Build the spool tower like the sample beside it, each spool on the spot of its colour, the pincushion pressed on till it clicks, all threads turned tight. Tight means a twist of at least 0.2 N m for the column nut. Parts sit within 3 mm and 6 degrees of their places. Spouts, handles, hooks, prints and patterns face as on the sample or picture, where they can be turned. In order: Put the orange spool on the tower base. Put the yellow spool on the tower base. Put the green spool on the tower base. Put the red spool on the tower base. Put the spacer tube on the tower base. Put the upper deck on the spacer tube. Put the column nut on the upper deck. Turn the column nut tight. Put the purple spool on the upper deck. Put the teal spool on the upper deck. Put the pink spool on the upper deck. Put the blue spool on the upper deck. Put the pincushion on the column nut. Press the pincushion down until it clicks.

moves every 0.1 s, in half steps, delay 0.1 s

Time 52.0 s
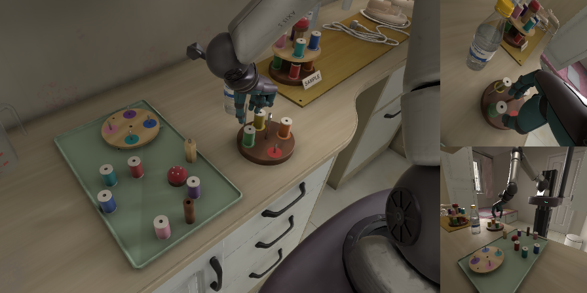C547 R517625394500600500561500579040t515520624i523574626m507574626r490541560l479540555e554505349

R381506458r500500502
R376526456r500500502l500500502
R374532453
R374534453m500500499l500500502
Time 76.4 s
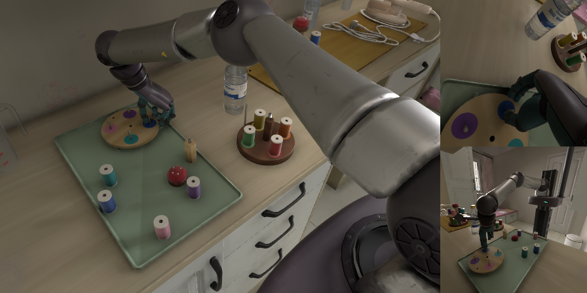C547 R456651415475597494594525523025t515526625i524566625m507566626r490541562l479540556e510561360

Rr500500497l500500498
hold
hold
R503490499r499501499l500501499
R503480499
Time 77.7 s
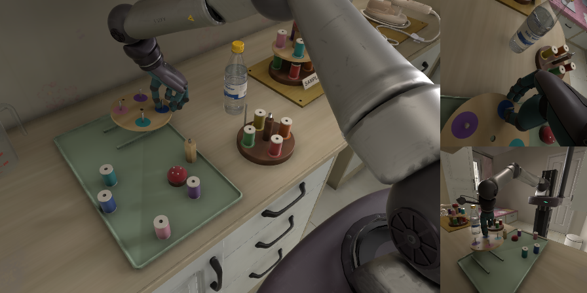C547 R468636413475597494594526524021t515529624i523563626m507566626r490542557l478541553e525543364

R623450486
R624454486
R625458484498498499500
R625460484498496499500
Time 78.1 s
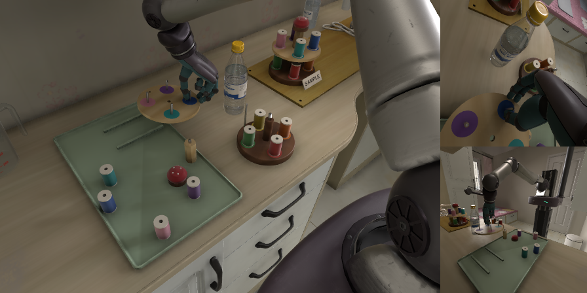C547 R487627411475597494593526526021t515529624i523564625m506566625r490542557l478541553e542529364

R625464484
R625464484
R627468485500498500500
R627470485500496500500
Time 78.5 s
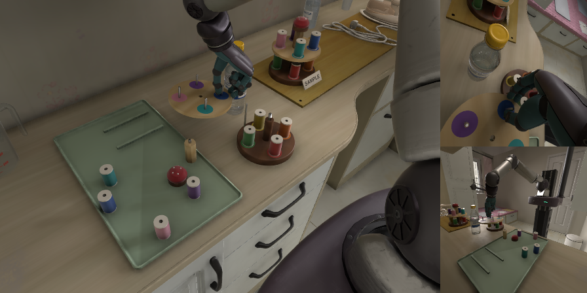C547 R508622409475597493593526527021t515529624i523564625m506566625r490542557l478541553e558520359

R627474485
R627478485
R623488484498498499500
R616498485498496499500
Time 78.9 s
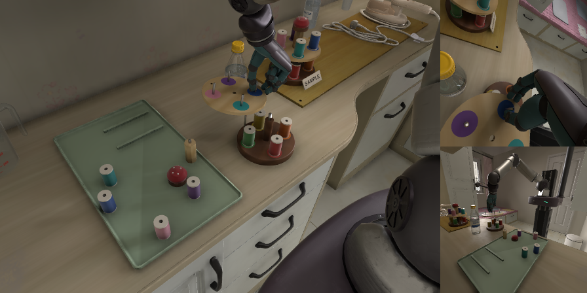C547 R528617407475597493592526529021t515529624i523564625m506566625r490542557l478541553e571512352

R598514487t499507499
R576524490
R548530492
R525528495
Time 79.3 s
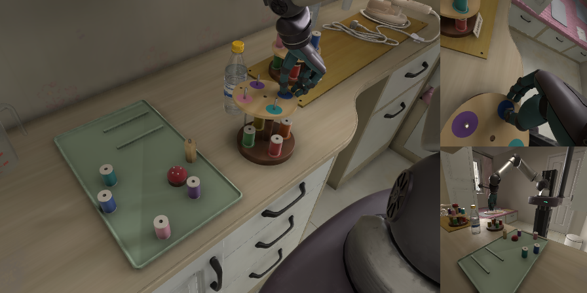C547 R545619405476597491592526530022t514528624i523564625m506566625r490542557l478541553e581509346

R510518495
hold
hold
hold
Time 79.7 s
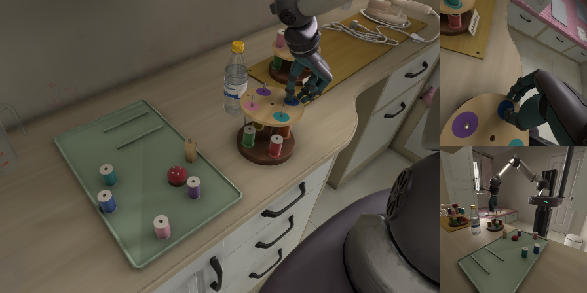C547 R548623405476597491592525530022t514528625i523564625m506566625r490542557l478541553e582511347

hold
R501498498501500503500
hold
R499498497502500501500
R499498497503498497500
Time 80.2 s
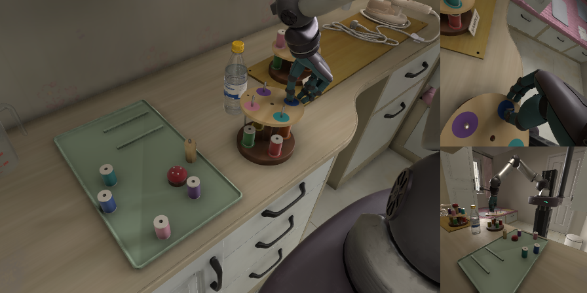C547 R548623405475597492592526530022t514528625i523564625m506566625r490542557l478541553e582511347

R499500497504498495500
R499500497506496496500
R497500497507496494500
R497500497507496494500
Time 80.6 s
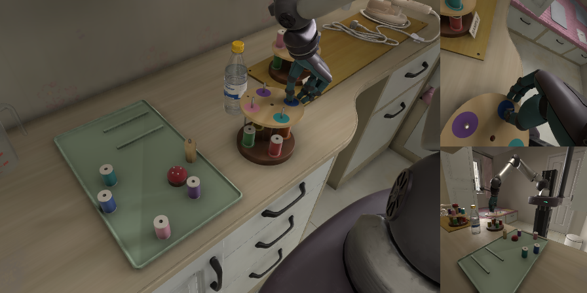C547 R548623405478597494592523532022t514528625i523564625m506566625r490542557l478541553e581510347

R497500497507498494500
hold
hold
hold
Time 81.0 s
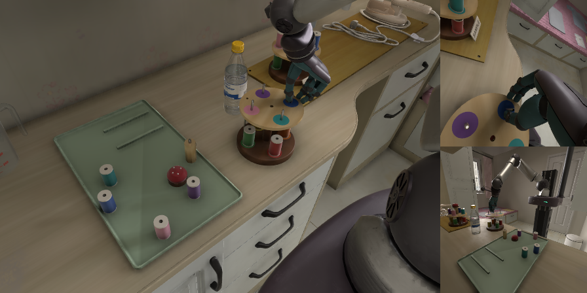C547 R548623405481598496592519534022t514528625i523564625m506566625r490542557l478541553e580509347

hold
R499498497500498500500
hold
R499500497501500498500
R500502496501500498500
R500506496
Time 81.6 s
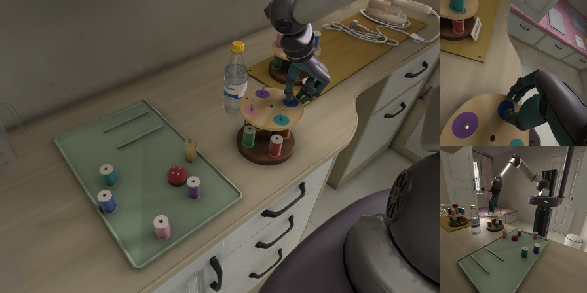C547 R548623405481598496592519534022t514528625i523564625m506566625r490542557l478541553e579509347

R500510496
R501512498
R501512498
R501512498
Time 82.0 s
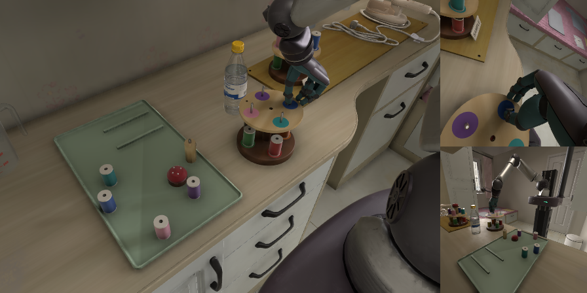C547 R547625405482598496592518534022t514528625i523564625m506566625r490542557l478541553e579510348

R501510498
R501510498
R501512498500500500500
R501516498
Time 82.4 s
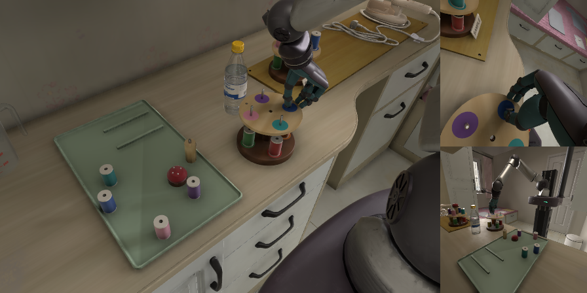C547 R548627405482598497592518534022t514528625i523564625m506566625r490542557l478541553e578511349

R501518498t500506498i500499500m500496499
R499520497t500502500i500499500m500499500
R499516497t500499500i500501500m500501500
R501512498t500496500i500503500m500503500
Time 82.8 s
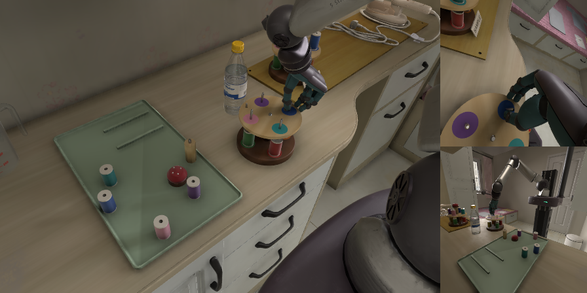C547 R548630405482598496592518534022t514528624i523564625m506567626r490542557l478541553e578513350

Rt500495500i500506500m500505500
Rt500494500m500504500r500499504l500500502
Rt501497500i500504501
Rl501498505
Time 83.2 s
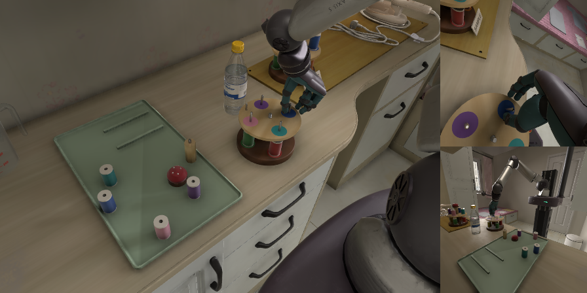C547 R548632405482598496592518534032t514523625i523569625m506571626r490542558l478541553e578514351

Ri500501500r500500502
Rr500500502l500499504
R499498497r500500502l500500502
Ri500501500r500500502
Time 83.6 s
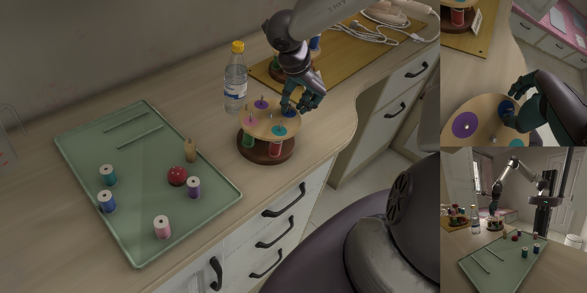C547 R548632405482598496592518534034t515522625i523571625m506571626r490541563l478539558e578514351

R497498497r500500502l501500501
hold
hold
Rr500499501
hold
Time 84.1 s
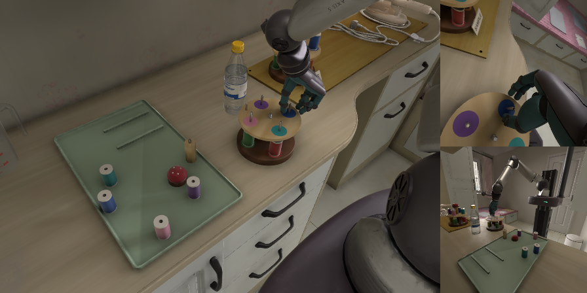C547 R547632405482598496592518534034t515522625i523571625m506571626r490540566l479539560e578514351

Rr500499501
Rt500498500i500502500m501502500
R501498496
R501488496i500502500
R501476498499500497500
R492450497499496497500t500498500i500502500m500502500
R481420493497490497500i500501500
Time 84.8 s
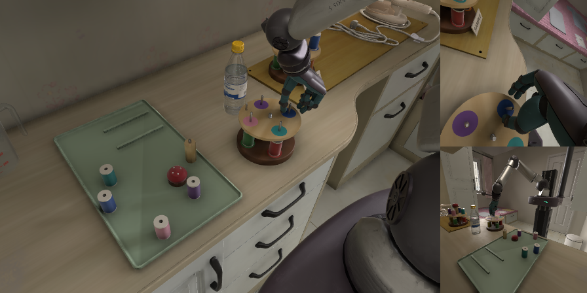C547 R547630405482598496592518534038t515520625i523574625m507573626r490540566l479539560e578513351

R458412487498480495500
R432432477498468493500
R407466468501458492500e465480498
R395494466503452492500
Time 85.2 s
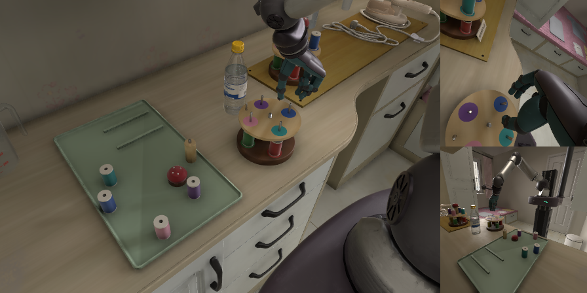C547 R542618403485599494589516542041t515519625i523575625m507575626r490540566l479539560e576506346

R392508464505450493500
R392516464505448493500
R391516462506448496500
R391518462506448496500
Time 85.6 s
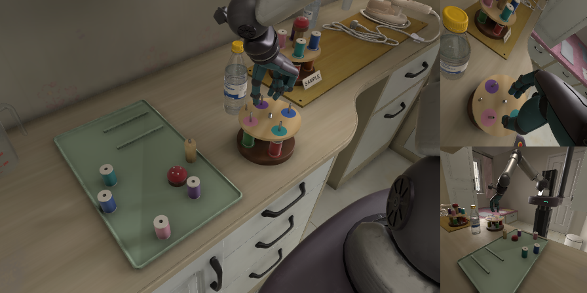C547 R525619398492599492575511565041t515519625i523575625m507575626r490540566l479539560e568506348

R391518462506450496500
R392518462508450496500
R392518462508450496500e441520521
R392518462508450496500e444522520
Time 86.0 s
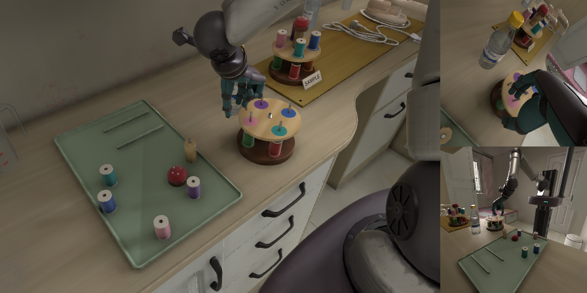C547 R508622392497600494554507584041t515519625i523575625m507575626r490540566l479539560e558508351

R394522463508450496500e441528521
R401526463507452498500e441530521
R417534469507460498500
R442538478504472500500
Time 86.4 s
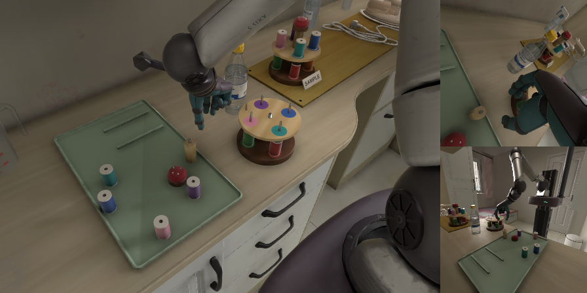C547 R491625387500600498529502596041t515519625i523575625m507575626r490540566l479539560e549512355

R468534488504484501500
R488522493
hold
hold
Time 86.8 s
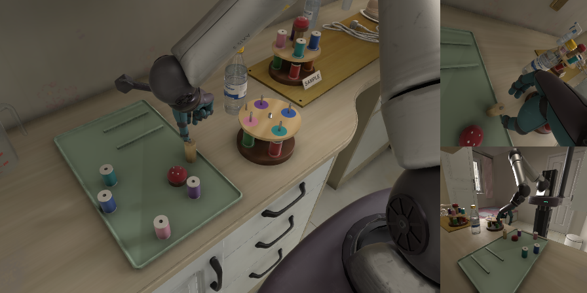C547 R483631384500600500517500599041t515519625i523575625m507575626r490540566l479539560e543516357

hold
hold
hold
R502498501
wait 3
R502512501500502500500
R502526501
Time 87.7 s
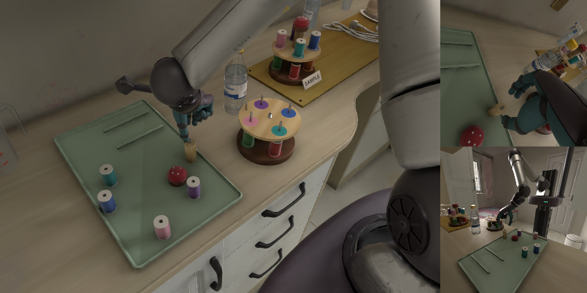C547 R483631384500600500516500599041t515519625i523575625m507575626r490540566l479539560e543516357

R503548499500504500500
R503560499t500507500i500494500m500493500
R503560499t500513500i500488500m500487500
R503550499t500513500i500488500m500487500
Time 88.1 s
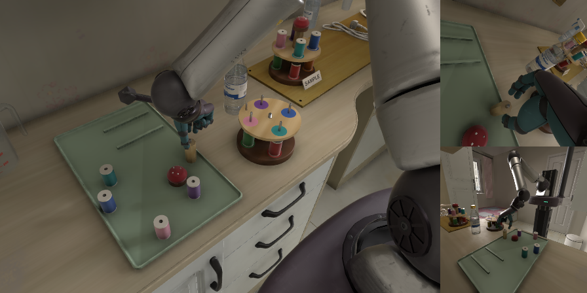C547 R483638384500600500518500598035t515522625i524572626m507572626r490540566l479539560e541521360

R503532499t500502500i500498500m500498499e493530512
R501516498t501507498i500498499m499497498r500500499l500500499
Rt502514495i499495498m499495497r500500497l500500497
Rt502518494i499492497m499492497
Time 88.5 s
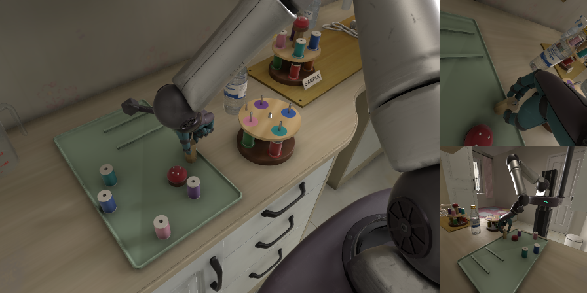C547 R483644384500600500518500598022t515528624i524566625m506565625r490540565l479539559e539526362

Rt502515495i499491497r500500497
Rt501515496i499490497m500492497r500500497l501501497
R503490499
R503476499r500500497
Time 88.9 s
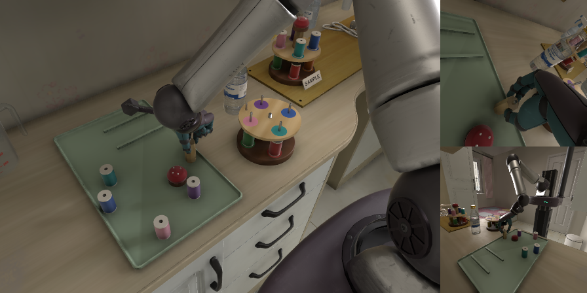C547 R483644384500600500518500598020t515530624i524566625m506564625r490540561l479540555e539526362

R510450502500496500500i498491498r500501497l500500498
R521420506500492500500
R545398512500484500500m500493498r500501498l500500498e572414456
R568390519500474500500e599402441
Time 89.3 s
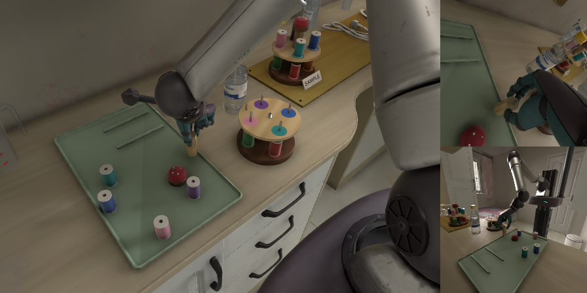C547 R485636385500600500516500599020t515529624i524565625m506564625r490541558l479540553e542521360

R591394525500466500500r500501498l500501499
R606404531500460500500
R617414535500456500500
R623422537500452500500r499501499l500501499e606424392
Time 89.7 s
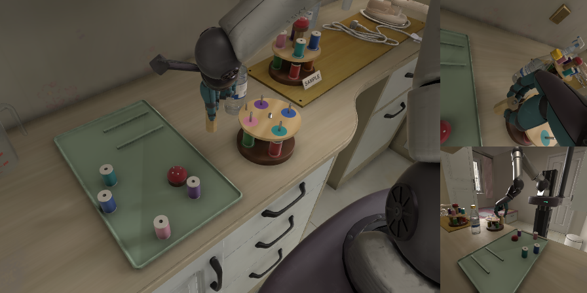C547 R499619389500600500498500600020t515529624i524565625m506564625r490542557l478541552e558505349

R625434536500452500500e590436395
R626446534500452500500
R620468534500454500500
R607502533502458501500
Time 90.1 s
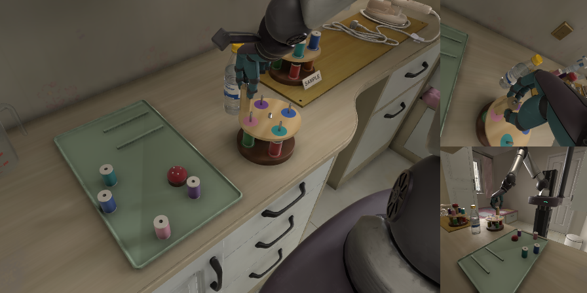C547 R519609395501600499472501596020t515529624i524565625m506564625r490542556l478542551e574493332

R586532527502466501500
R558548517502478501500
R531546507500488500500
R512528502
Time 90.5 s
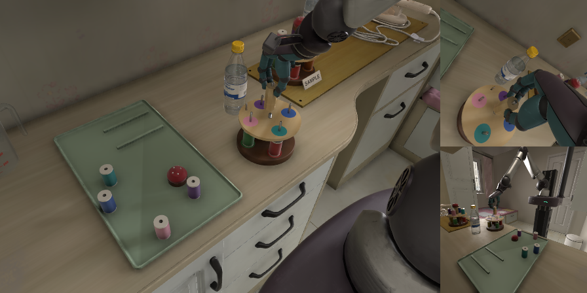C547 R532614399500600500455500589020t515529624i524565625m506564625r490542556l478542551e579493329

R502512501
hold
hold
hold
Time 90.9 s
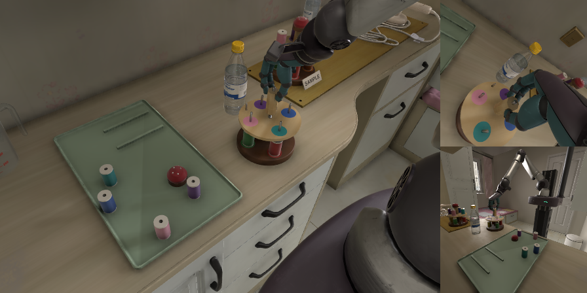C547 R533616400500600500454500589020t515529624i524565625m506564625r490542556l478542551e584498332

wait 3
R499498497
hold
hold
R500504496502500501500
R501508496503500503500
R503512497
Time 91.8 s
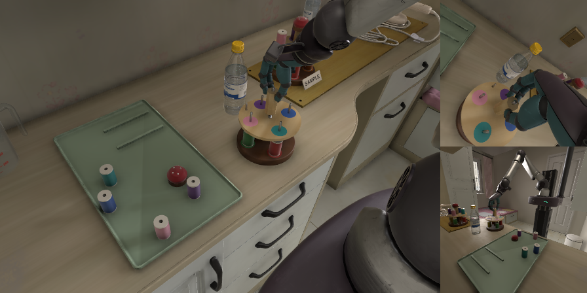C547 R532617400500600500454500589020t515529624i524565625m506564625r490542556l478542551e585498332

R503512499503500503500
R501512498i498490497m500494498r500501500
R501512498
R501508498
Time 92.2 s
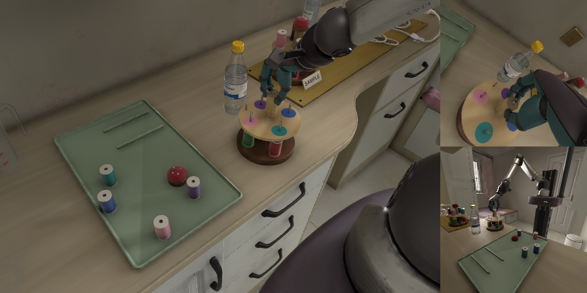C547 R533619400499600502454498589020t515529624i524565625m506564625r490543556l478542551e592503333

hold
hold
R499500497
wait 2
R499500497500522500500
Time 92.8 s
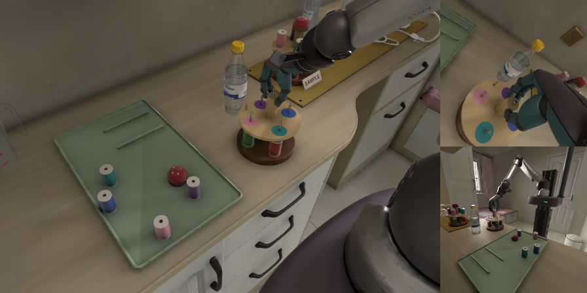C547 R533620400499600502454498589020t514529624i523565625m506564625r490543556l478542551e594505334

R499500497500548500500
R497500497500578500500
R499500497500600500500e488536545
R497500497500614500500
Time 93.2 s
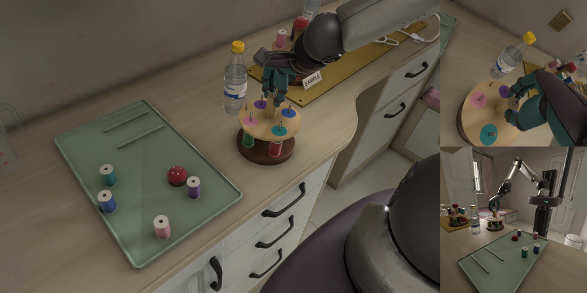C547 R533620400499600501479498598020t513529624i523565625m506564625r490543556l478542551e597509335

R497500497501620498500e434526569
R497500497501622498500
R497500497501624498500
R499500497501624498500t505516495e417536568
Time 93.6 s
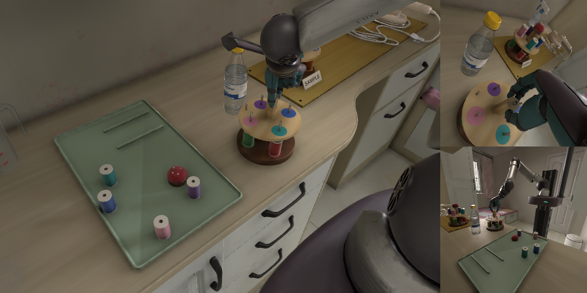C547 R533620400500600502542498591020t513529624i523565625m506564625r490543556l478542551e589513345

R499500497499624497500
R499500497499622497500
R497500497498620499500t503512497i499493498m500495498
R497500497500608500500t501504499i500498499m500498499e451546540
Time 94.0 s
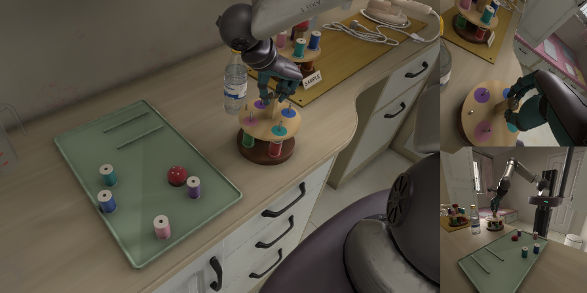C547 R532620400501600501590498544020t514529624i523565625m506564625r490543556l478542551e576518355

R499500497500590500500t500499500i500501500m500501500
R499500497498560499500t500497500i500503500m500503500
Rt500495500i499505500m500505500
Rt501490500i500509500m500510500r500498503l500498504
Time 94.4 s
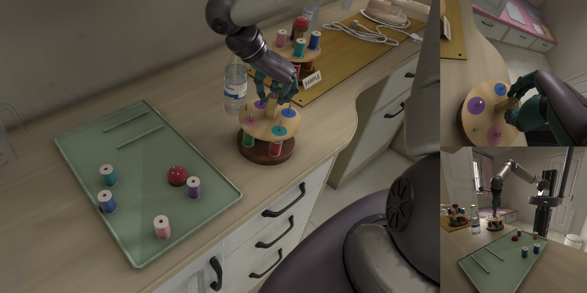C547 R532620400502600500600498499025t513527624i524568625m506567625r490543556l478542551e570524360

Rt501493500m500507500r500497504l500499503
Ri500503500r500499505l501498506
Rt501499500r500500503
Ri500499500r500500502l500500503
